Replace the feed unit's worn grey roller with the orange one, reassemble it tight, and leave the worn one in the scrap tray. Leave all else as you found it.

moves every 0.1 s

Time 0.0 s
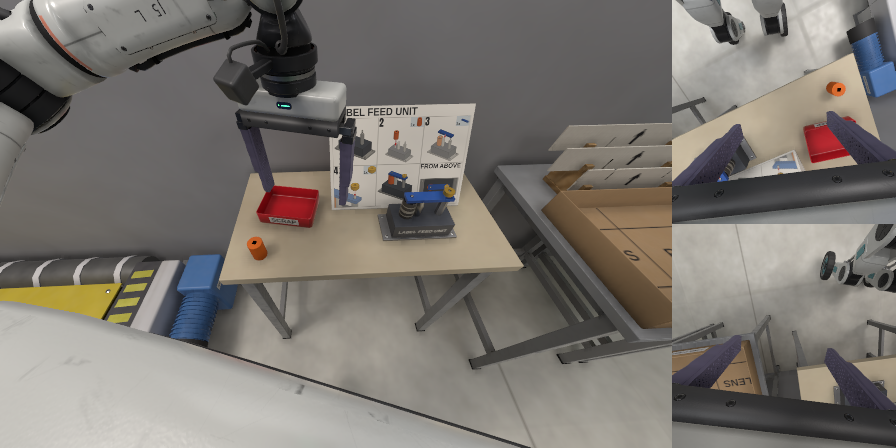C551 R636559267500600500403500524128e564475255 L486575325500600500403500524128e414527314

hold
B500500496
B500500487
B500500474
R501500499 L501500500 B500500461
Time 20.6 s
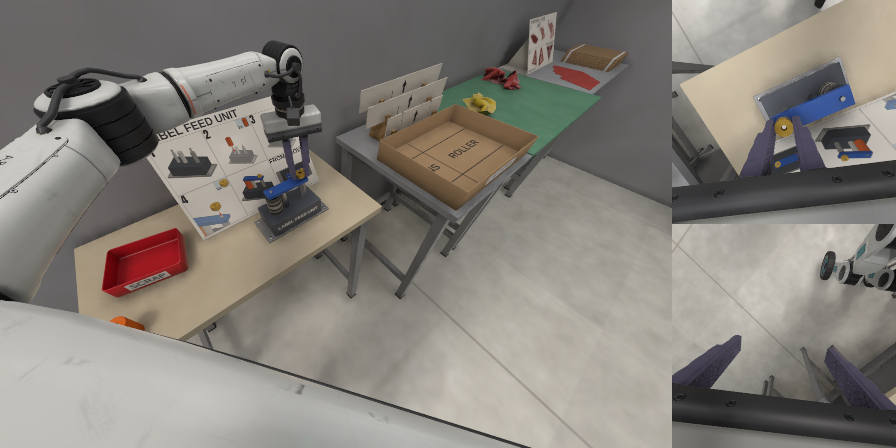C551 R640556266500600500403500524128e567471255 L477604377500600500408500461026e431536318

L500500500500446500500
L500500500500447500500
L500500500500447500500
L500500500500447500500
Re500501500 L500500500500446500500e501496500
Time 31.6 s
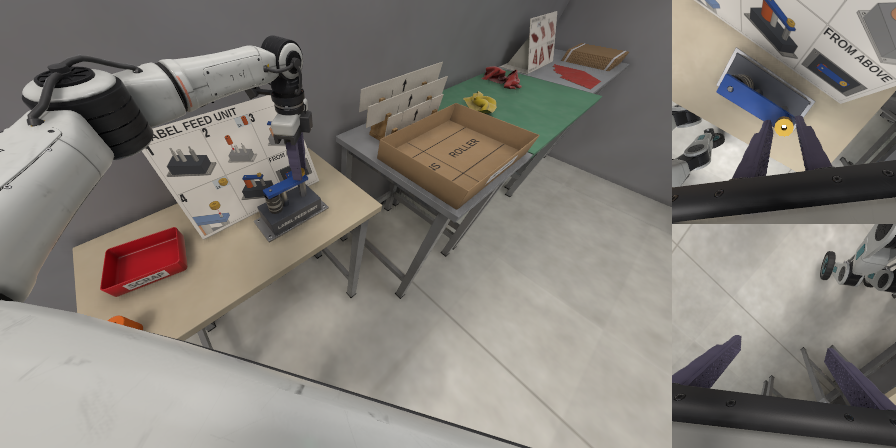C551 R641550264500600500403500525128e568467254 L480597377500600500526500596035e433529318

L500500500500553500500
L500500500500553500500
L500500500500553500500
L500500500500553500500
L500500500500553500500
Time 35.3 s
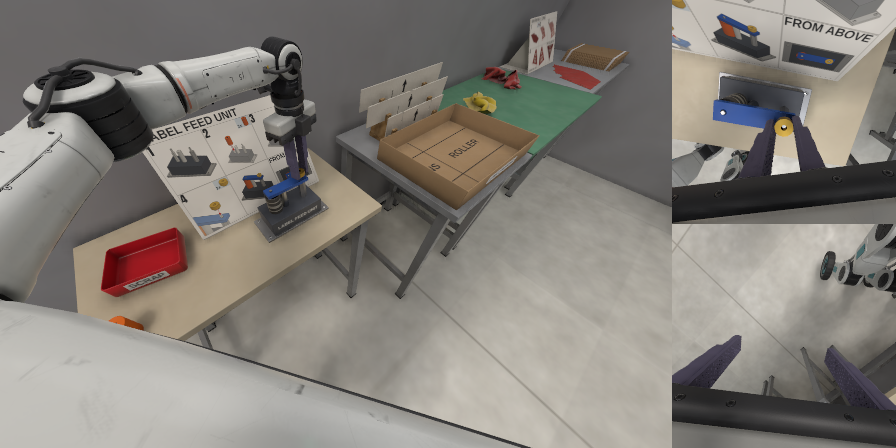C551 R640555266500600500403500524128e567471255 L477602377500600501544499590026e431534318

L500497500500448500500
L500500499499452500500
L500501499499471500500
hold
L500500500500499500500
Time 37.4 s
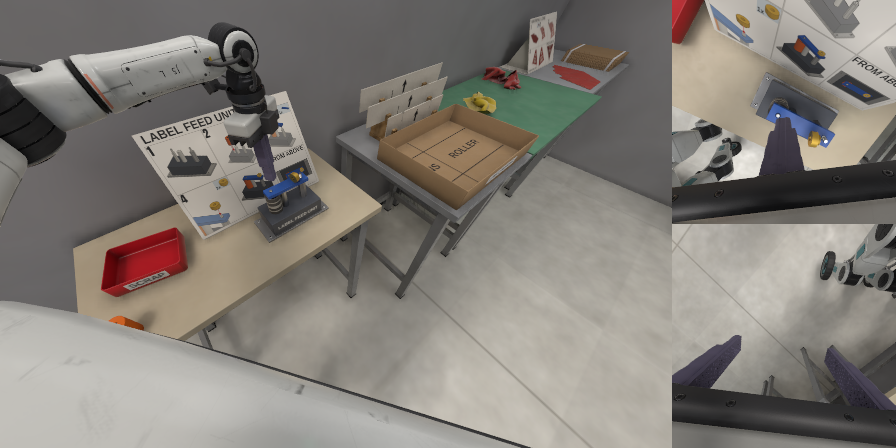C551 R640555266500600500403500524128e567471255 L461595365500600501527500596000e409531310

L502500503506513502540
L502499503508515503540
L502499503508516503540
L503500503507516502540
L503500503507515502527
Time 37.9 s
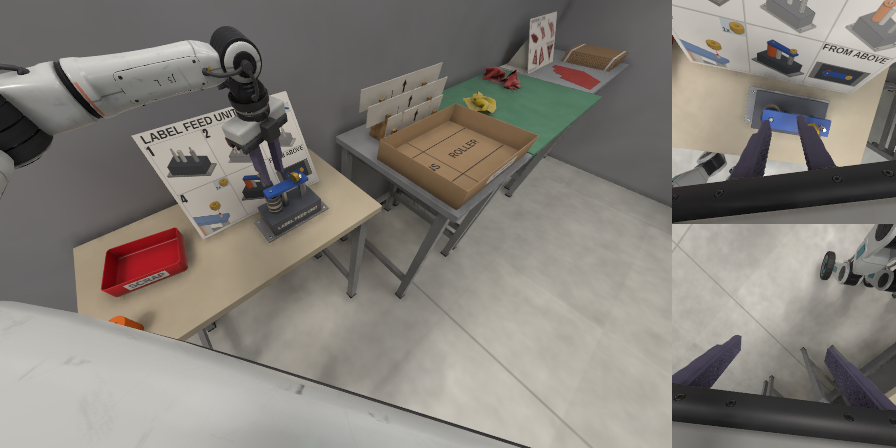C551 R640555266500600500403500524128e567471255 L462595366497599515555489583046e406531309

L503500503507515503500
L503499503508515503500
L503499504508515502500
L503499504507515502500
L503499503507516503500
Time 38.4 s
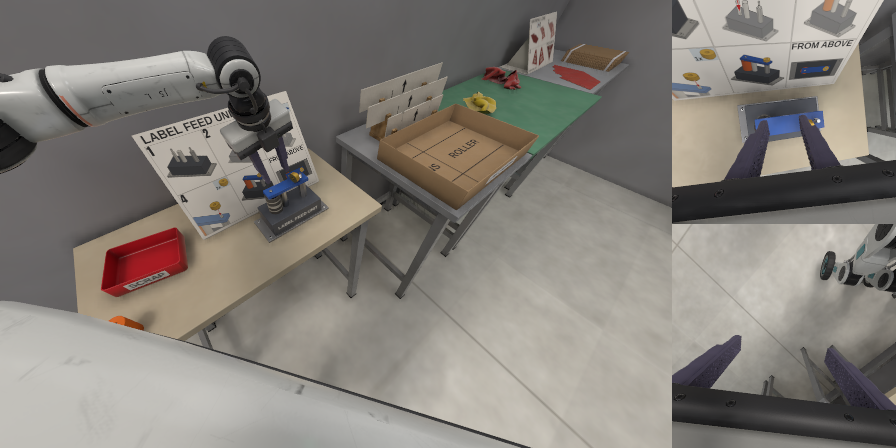C551 R640555266500600500403500524128e567471255 L464595368499595530577482561046e402531307

L504499503507516503500
L504499502507515502500
L504500502507515502500
L504499503508515503500
L504499503508515503500
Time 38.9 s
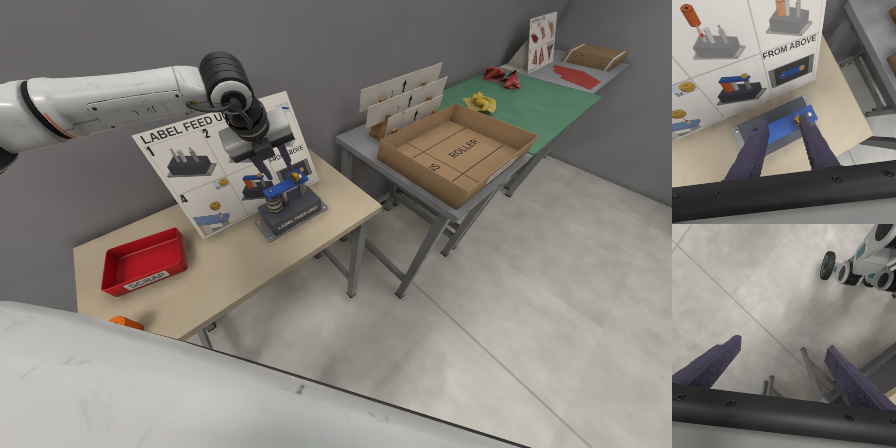C551 R640555266500600500403500524128e567471255 L466594370504591542591480535046e398532304

L504499503507515502500
L504499503507516502500e491500493
L504499502507516503500e491500493
L505499502507515503500e491501493
L504499502507515502500e491500492
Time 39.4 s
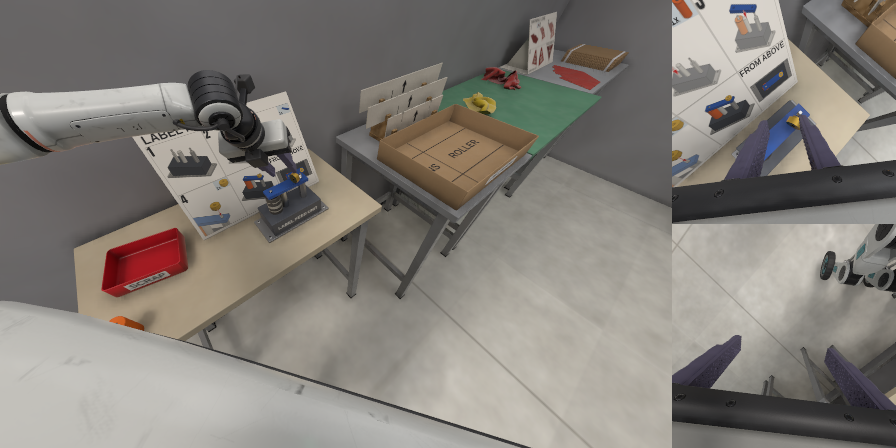C551 R640555266500600500403500524128e567471255 L468594371513585551598482504046e393533300

L504498502507515502500e491501492
L505498502508515502500
L505499502508516502500
L504499501507516503500
L505499501507515503500
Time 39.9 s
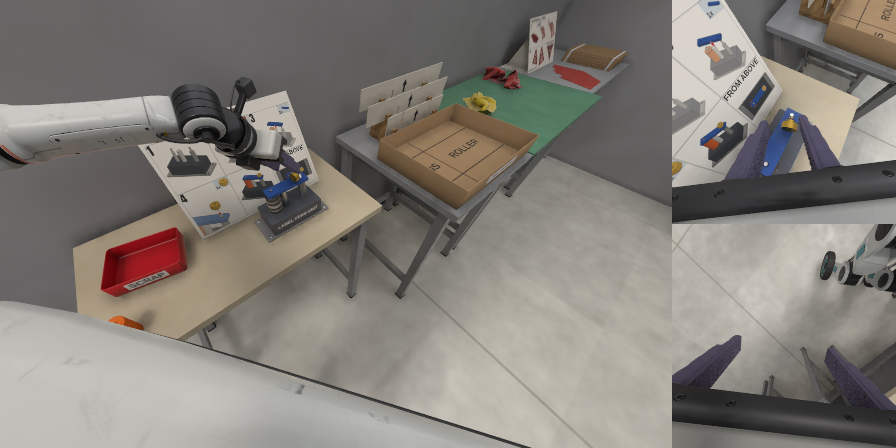C551 R641550264500600500403500525128e569467254 L473588372526578557595489471046e390530296

L505499501507515502500
L505499501507515502500
L505499501507515502500
L505499501507514502500
L502499501505509501500
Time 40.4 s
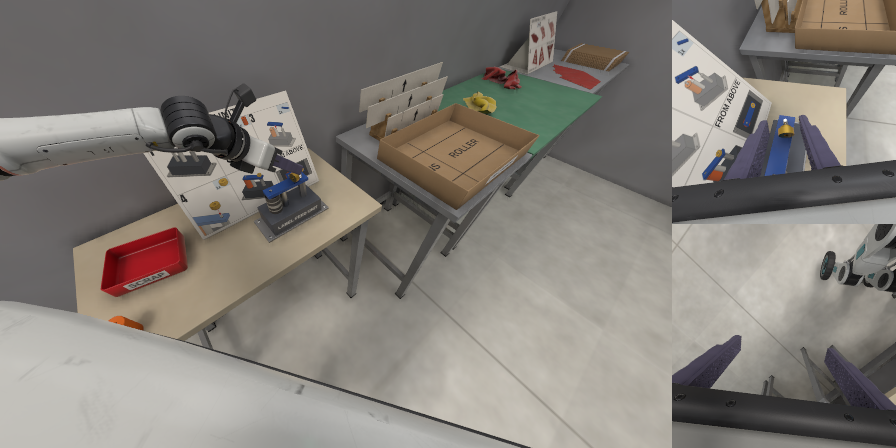C551 R641550264500600500403500525128e568467254 L476588372540571558582500443046e387531293

hold
L500500500500500500500
hold
L500501500
L500506500
L501512500
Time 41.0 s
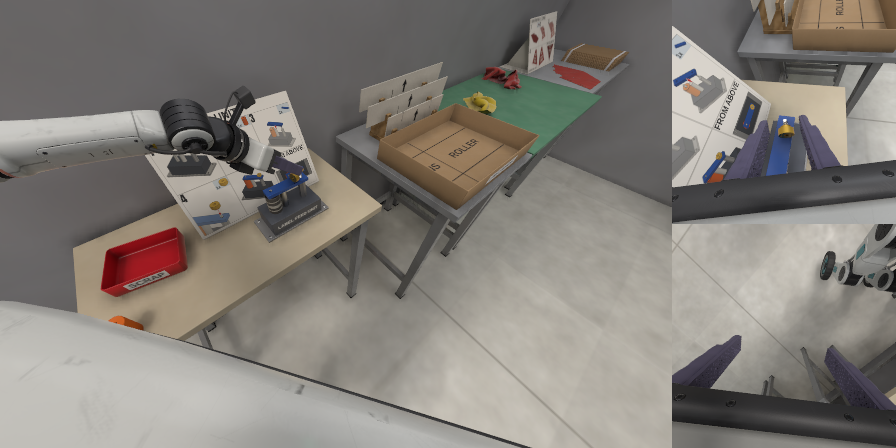C551 R641550264500600500403500525128e568467254 L476589372541571558582500442046e386532292

L501515501
L500516500
L500515500
L500513500e503500503
L500508499e502498502
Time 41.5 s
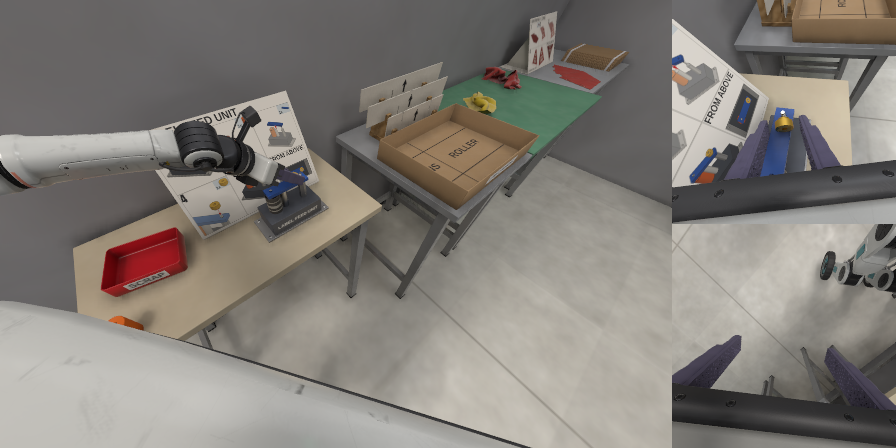C551 R641550264500600500403500525128e568467254 L477596373541571558582500442046e387534293

hold
hold
L499499500499500500460
L500500500499500500460
L500500500500500500460
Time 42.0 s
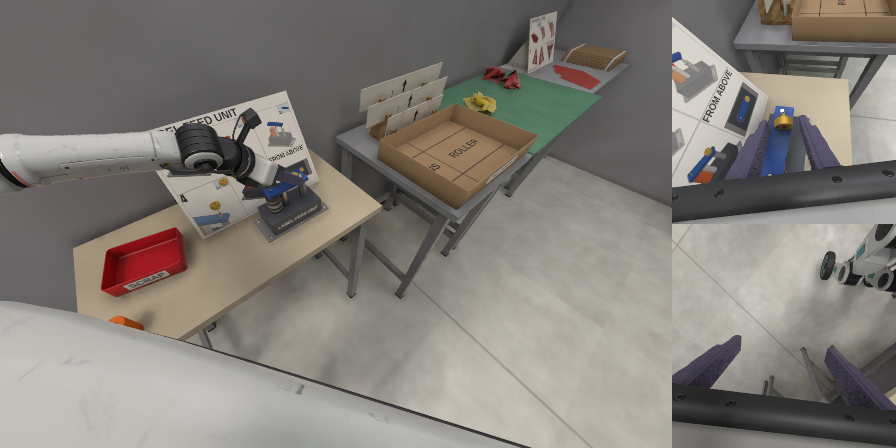C551 R641551264500600500403500525128e568467254 L476597372541571557582499442046e387533293

hold
hold
L500500500500500500473
hold
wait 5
L500493500500501502500
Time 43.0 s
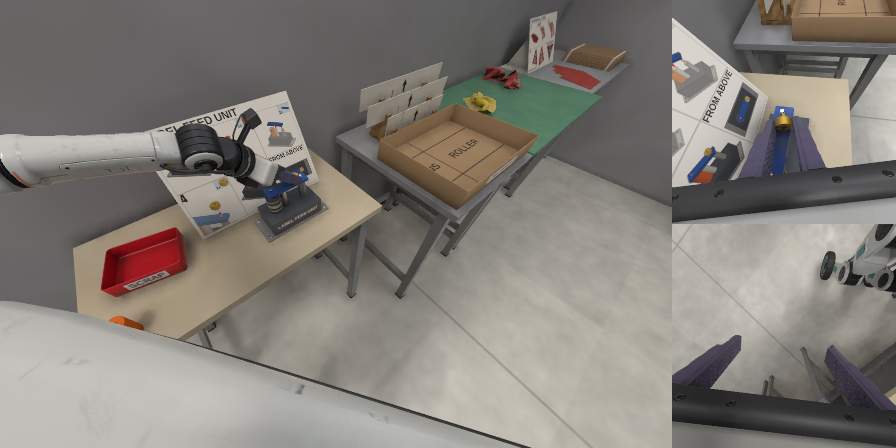C551 R641551264500600500403500525128e568467254 L477597372541571557582500442027e387534293

L499485500499502504500
L495482496498505508500
L490484491497508512500
L484492487496509514500
L481499484496510514500
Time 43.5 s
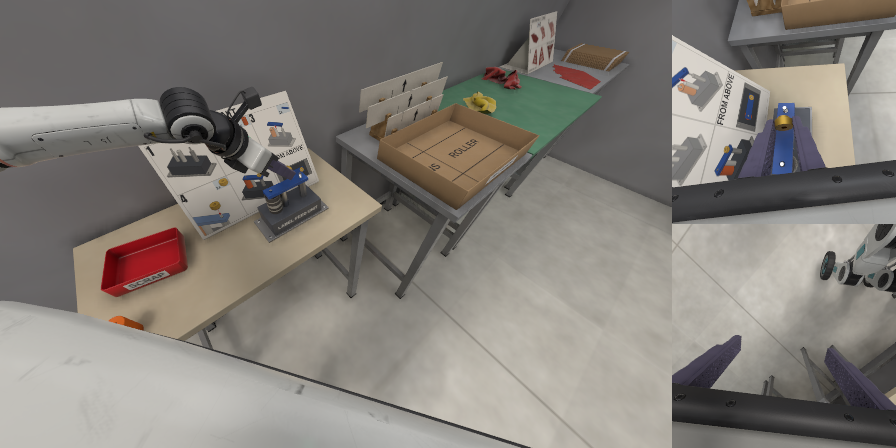C551 R641551264500600500403500525128e568467254 L472590369533580550574511433027e387529293

L479503483496510514500
L479503483496510514500
L479503483496510514500
L478503483496509515500
L478503484496509515500
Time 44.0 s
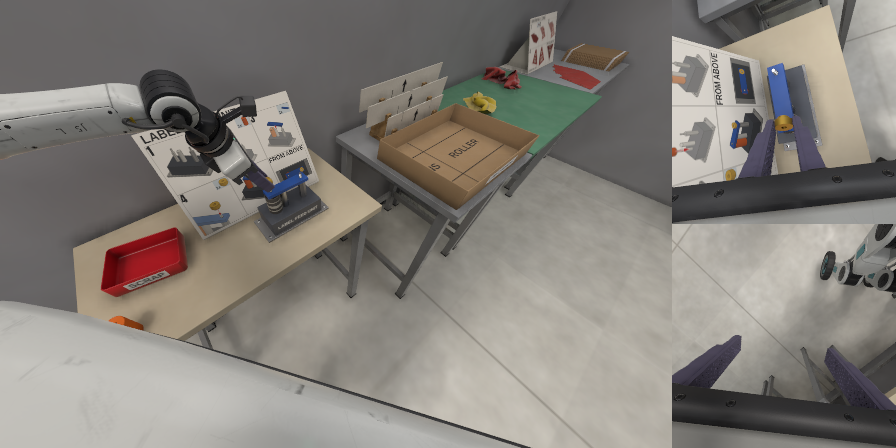C551 R641551264500600500403500525128e568467254 L460592359519590539555524420027e385527291

L479503484496509514500
L479503483496509514500
L478502484496510515500
L478502484496510515500
L478504484496509514500e500494499
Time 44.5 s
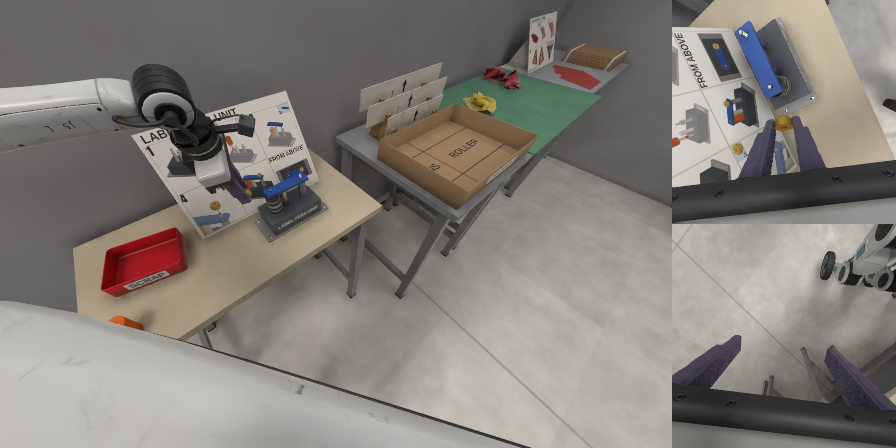C551 R641551264500600500403500525128e569467254 L448593350499595531531530410027e385525290

L479507485496509514500
L480509486496510515500
L482513487496510515500
L484516489496509514500
L486518492497509514500
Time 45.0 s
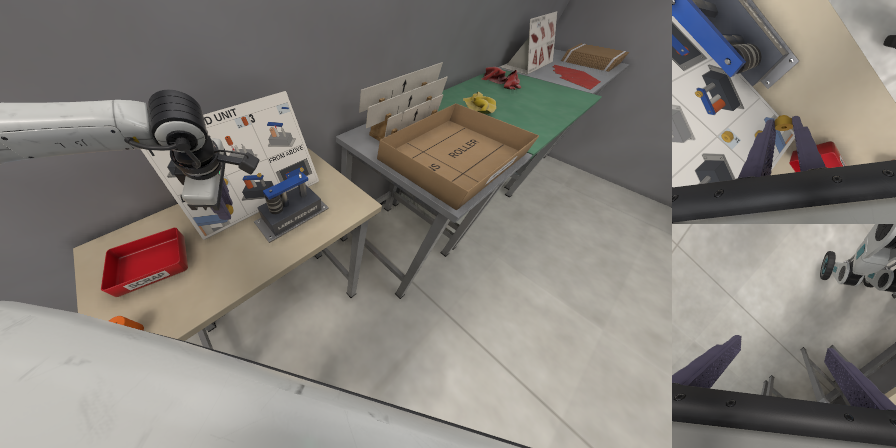C551 R640555266500600500403500524128e567471255 L436603343480594526509528404027e384529291

L489521493497510514500
L493522496496510515500
L495523498496509514500
L496523499496509514500
L497522500497510514500
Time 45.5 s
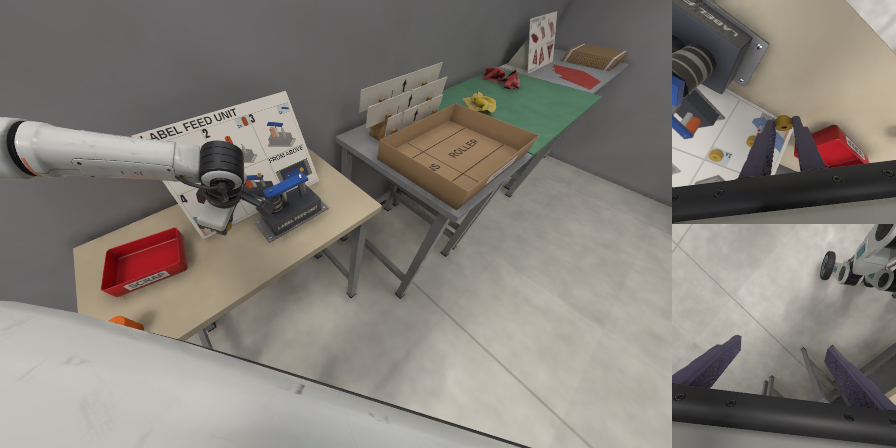C551 R640555266500600500403500524128e567471255 L431616341457587525482519404027e393532300

L497522501497510514500
L498522500496510514500
L498522500496509514500
L498521501497509513500e528509516
L498518501498508510500e522510511
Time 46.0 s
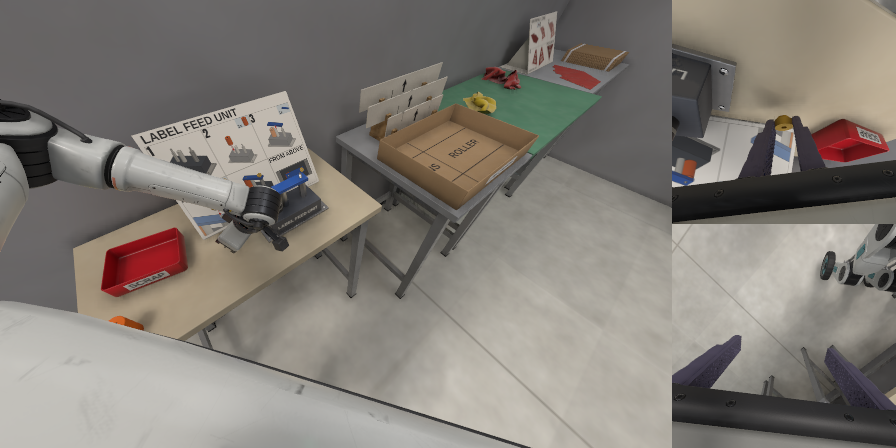C551 R640555266500600500403500524128e567471255 L429629341440574529461504408027e408538310

L499514500498505507500e516511507
L499513499
L500511500500501501521
L500506500
hold
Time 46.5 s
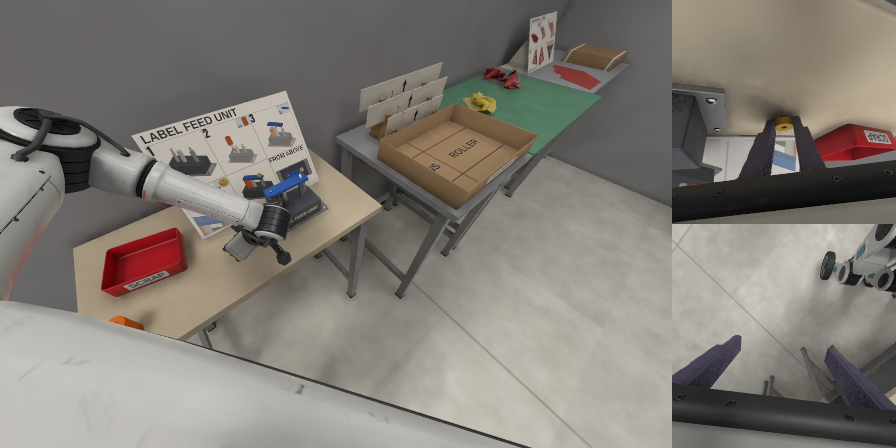C551 R640555266500600500403500524128e567471255 L429635341436571531456500410027e412542312

hold
hold
hold
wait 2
L500491500
L500480500500499499500
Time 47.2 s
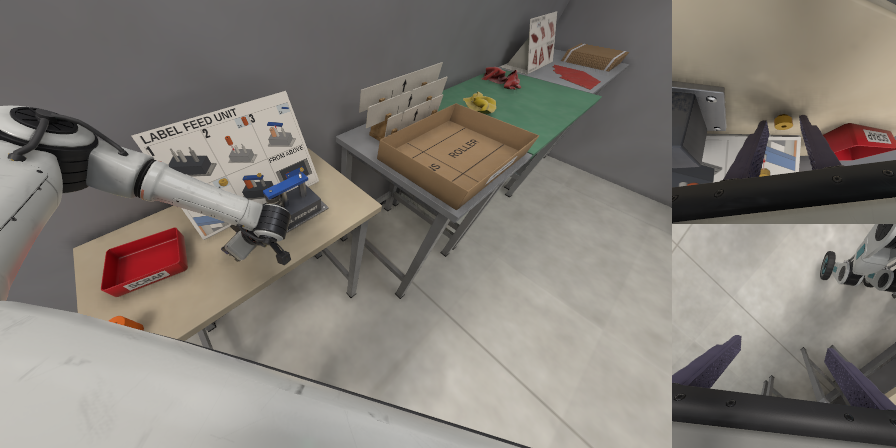C551 R640555266500600500403500524128e567471255 L429634341436571531456500410048e412541312

L501474499500494495500
L501471498501489492500
L501470498501486490500
L501470498501486490500
L502470498501486490500
